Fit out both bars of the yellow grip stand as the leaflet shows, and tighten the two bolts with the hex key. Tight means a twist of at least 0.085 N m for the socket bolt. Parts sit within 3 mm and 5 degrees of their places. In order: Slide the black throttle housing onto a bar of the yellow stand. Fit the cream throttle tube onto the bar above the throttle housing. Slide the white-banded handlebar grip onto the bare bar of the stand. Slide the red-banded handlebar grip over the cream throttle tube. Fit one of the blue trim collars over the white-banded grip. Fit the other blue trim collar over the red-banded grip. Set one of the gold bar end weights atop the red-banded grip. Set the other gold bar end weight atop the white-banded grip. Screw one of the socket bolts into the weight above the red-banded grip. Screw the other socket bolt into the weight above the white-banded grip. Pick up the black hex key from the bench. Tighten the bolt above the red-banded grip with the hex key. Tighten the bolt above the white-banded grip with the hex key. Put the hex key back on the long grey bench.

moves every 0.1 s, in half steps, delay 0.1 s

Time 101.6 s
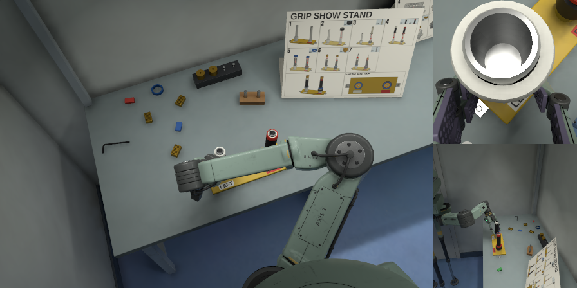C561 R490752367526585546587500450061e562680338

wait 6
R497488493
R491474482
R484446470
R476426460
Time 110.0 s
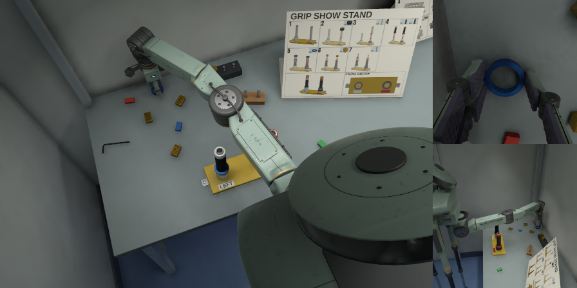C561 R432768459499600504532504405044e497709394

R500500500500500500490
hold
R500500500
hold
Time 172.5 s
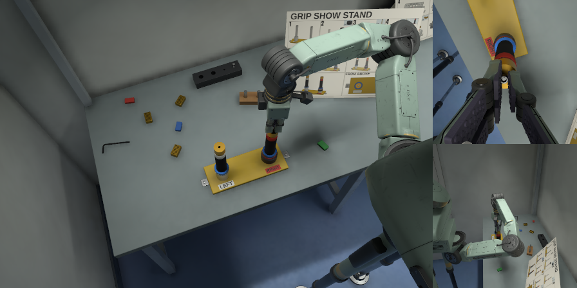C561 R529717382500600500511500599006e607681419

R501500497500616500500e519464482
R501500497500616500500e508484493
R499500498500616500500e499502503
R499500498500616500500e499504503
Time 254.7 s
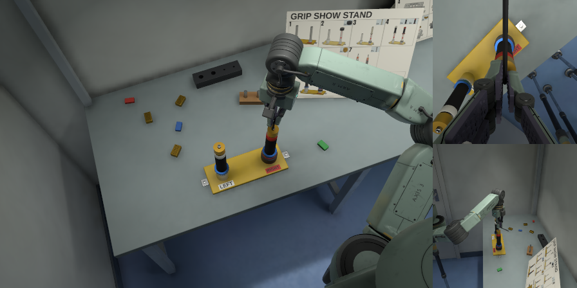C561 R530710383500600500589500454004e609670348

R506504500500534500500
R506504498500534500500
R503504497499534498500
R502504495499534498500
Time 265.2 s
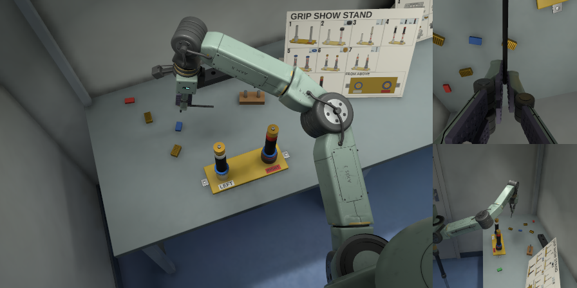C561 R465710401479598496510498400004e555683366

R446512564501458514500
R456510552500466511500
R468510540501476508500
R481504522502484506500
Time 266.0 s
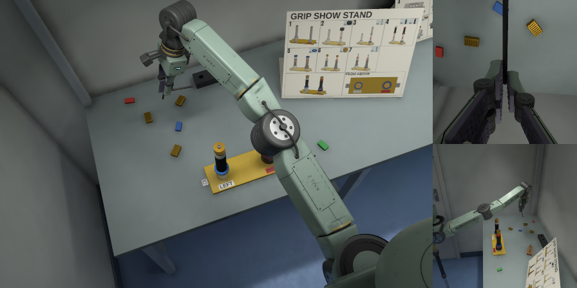C561 R453713415472595488541500409004e525686358

hold
hold
hold
B500502500
B500506500
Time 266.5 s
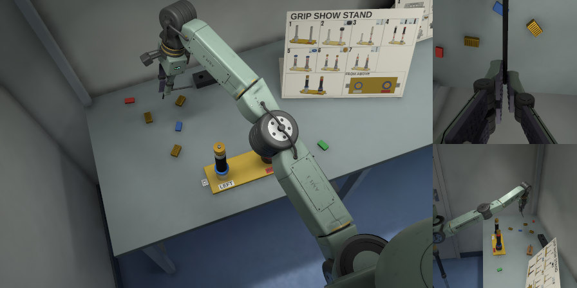C561 R453713415472595487541500409004e524686357

B500512500
B500518500
B501524500
B501529500
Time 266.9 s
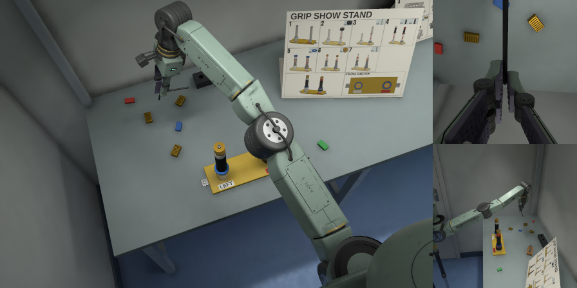C561 R449713414472595487541500409004e520686356

B501533500
B501537500
B501541500
B501543500
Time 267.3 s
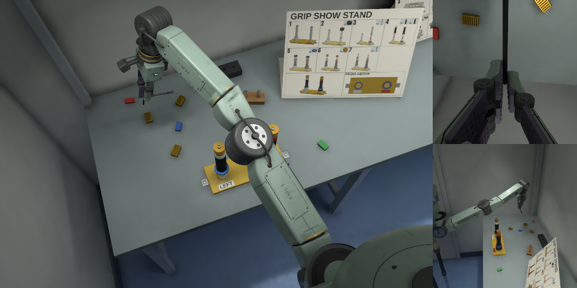C561 R437713410472595487541500409004e507686352

B501544500
B501544500
B501544500
B501542500
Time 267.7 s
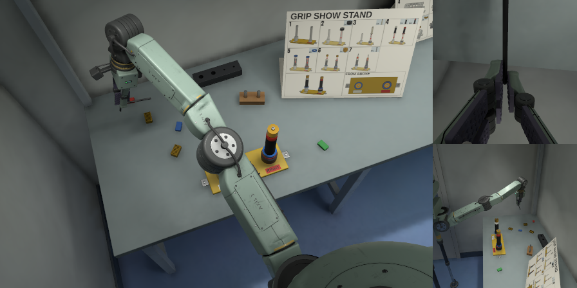C561 R420713405472595487541500409004e490686347

B501541500
B501537500
B500533500
B500528500
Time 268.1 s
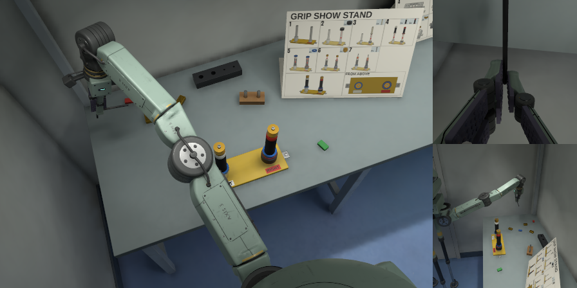C561 R403713400472595487541500409004e474686342

B500523500
B501518501
B501512500
B500506500
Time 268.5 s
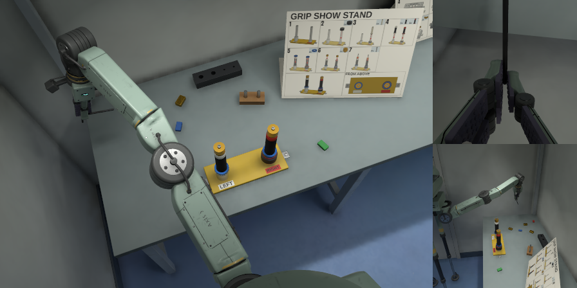C561 R394713397472595487541500409004e464686339

hold
hold
hold
hold
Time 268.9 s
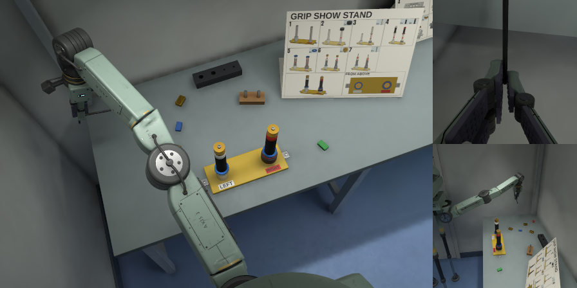C561 R392713396472595487541500409004e463686338

hold
R517510489497492493500
R534528476492482484500
R550554457487470471500
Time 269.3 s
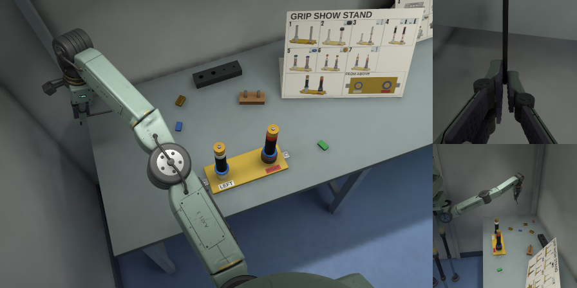C561 R394714395475596485544498410004e463686339

R551574444485466463500
R532590462491478476500
R504598499497498497500
R476606531505518519500
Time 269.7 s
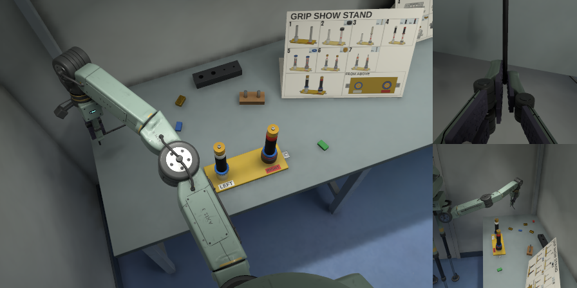C561 R402730387496597476557482420004e468693343

R456602547512530532500
R459578544512530532500
R471548531509522522500
R486522514507512512500
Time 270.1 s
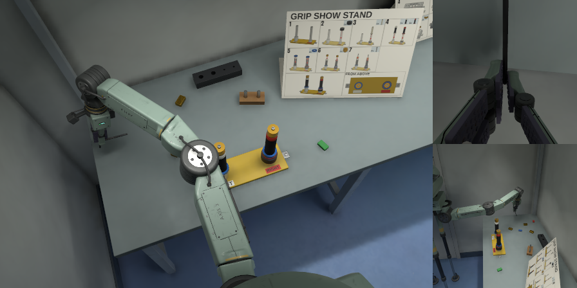C561 R395749395476596484544496410004e479705349

R495506504
hold
hold
hold
hold
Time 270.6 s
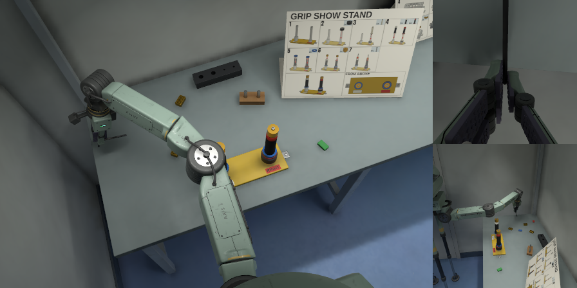C561 R394750396472595487541500409004e482707351

R501500502
R503500501
hold
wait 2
Re502490499
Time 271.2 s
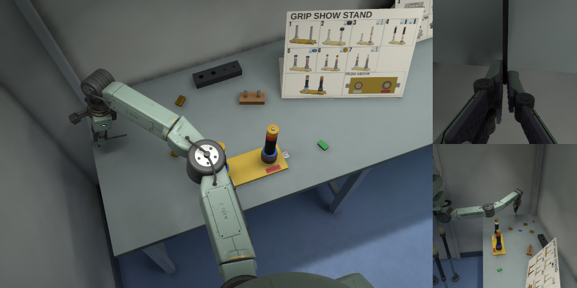C561 R394750396472595487541500409004e482707351

Re502474499
Re501460497
R500500500e500452494
Re496450491
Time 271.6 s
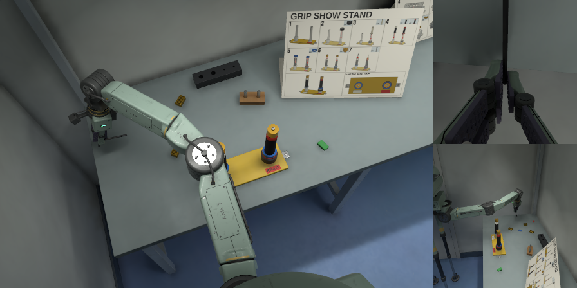C561 R394750396472595487541500409004e483703350

Re494452490
Re491456488
Re489458487
Re485458484
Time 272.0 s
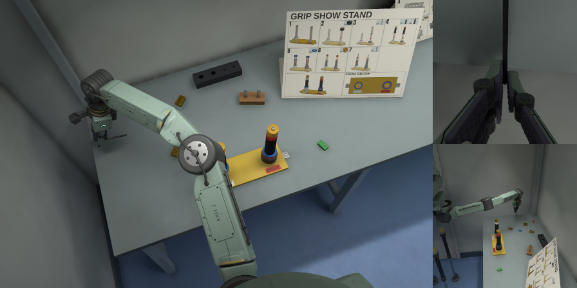C561 R394750397472595487541500409004e482693348

R500500500e483460483
Re480464482
Re478466481
R502500499e476468482
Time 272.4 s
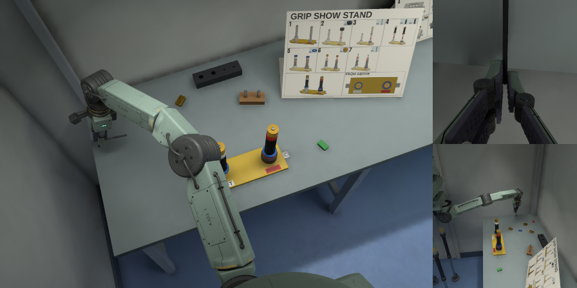C561 R394750397472595487541500409004e479685345

Re476472482
Re473474480
R500500500e474480482
Re483492489
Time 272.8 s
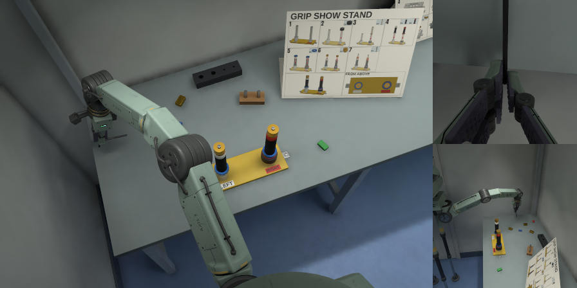C561 R394750397471595487541500409004e474679340

hold
hold
R500512500
R500524500
R500540500499500498500e505522513
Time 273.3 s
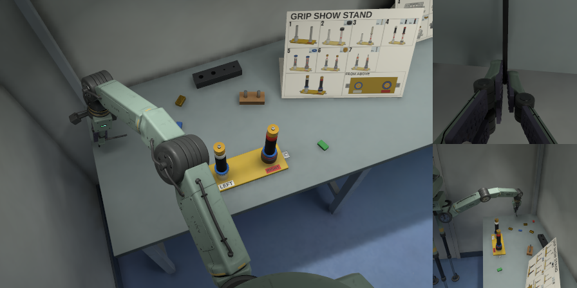C561 R394751397472595488541500409004e472678339

R500548500e508530516
R500544500e507528517
R500534500e506520510
R498520501e505514509
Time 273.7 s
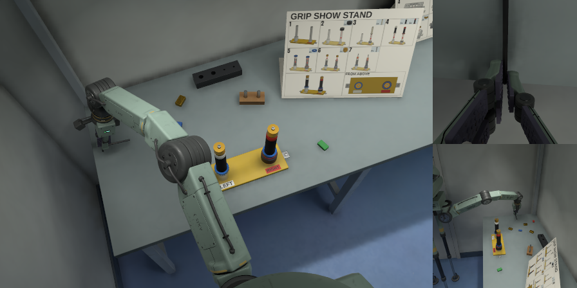C561 R394760397473595487541499409004e473683342

R500512500
R500504500
hold
hold
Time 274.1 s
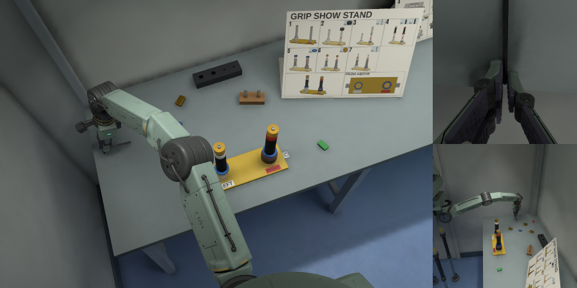C561 R394763397472595487541500409004e474685343

R500502500500500500510
R500502500500500500505
hold
hold
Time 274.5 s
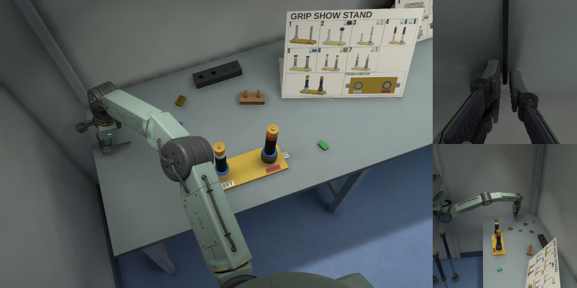C561 R394763397472595487541500409011e474685343

hold
hold
R498500505
R495500510498500501519e496522506
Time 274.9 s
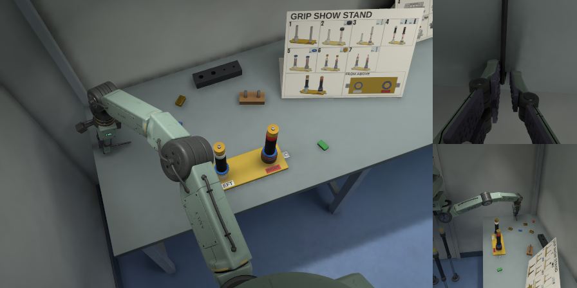C561 R394763397472595487541500409011e474685343

R495504510e497526508
R497510510500500500535e500522506
R498512505e501516504
R496510506e501516502
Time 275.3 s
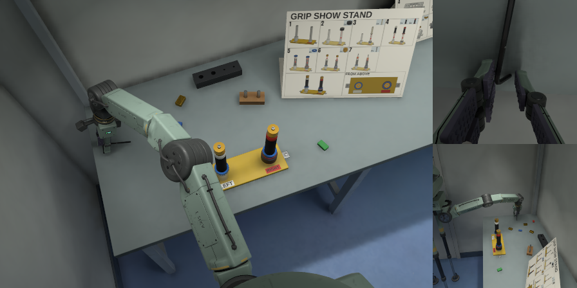C561 R393764399472595487541499409027e473689344

R496508506e497518503
R496504506e497516503
hold
hold
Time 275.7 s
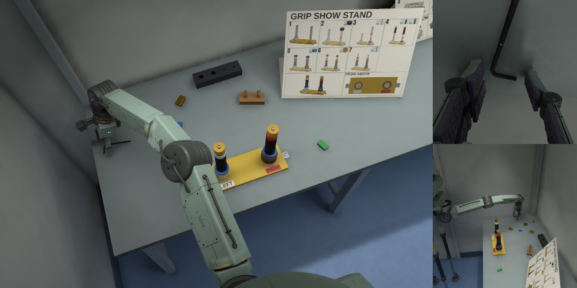C561 R392765400472595487541499409046e473693345

hold
R500490500
R500478500
R500454500502500499500e505492502
R500432500502500495500e501492497
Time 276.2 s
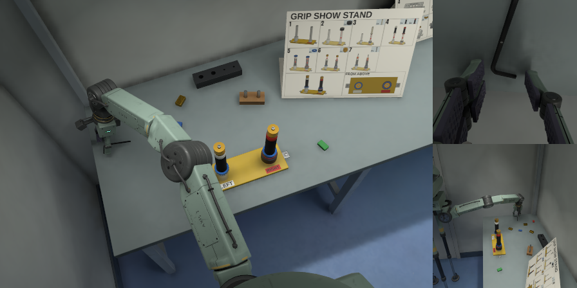C561 R392764400472595487541500409046e473692345

R503408501508500486500e479482489
R501394502510500477500e447482469
R500402500512498476500e433486466
R500424500509500479500e424504465
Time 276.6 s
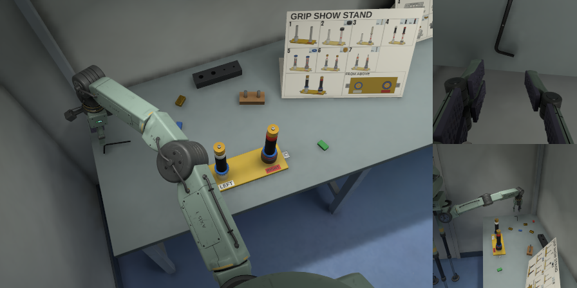C561 R393746400481598491541500409046e469689342

R503438501507500480500
R503458497505500485500
hold
R504496499
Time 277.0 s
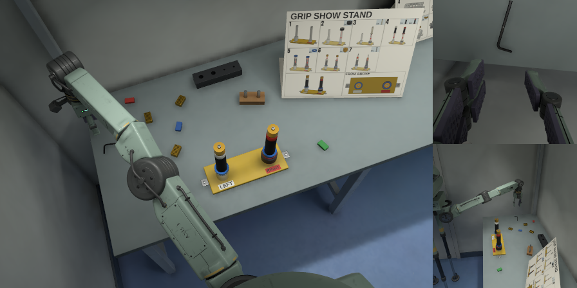C561 R393732400493600496541500409046e453692334

hold
hold
hold
hold
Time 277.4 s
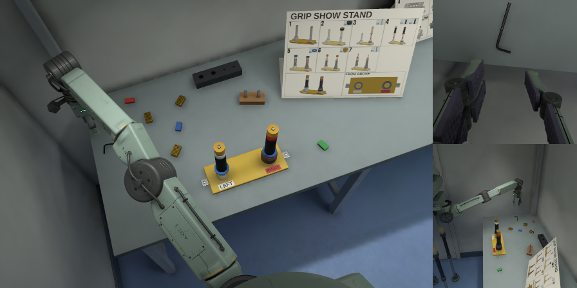C561 R393732400494600497541500409046e453691334

hold
hold
hold
hold
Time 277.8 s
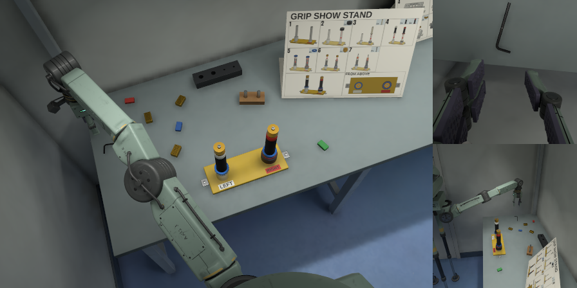C561 R393732400494600497541500409046e453692334

hold
hold
hold
hold
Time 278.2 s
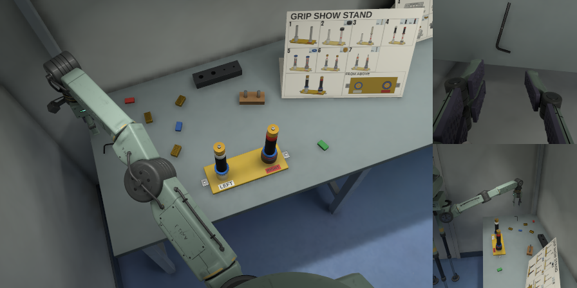C561 R393732400494600497541500409046e453692334

done
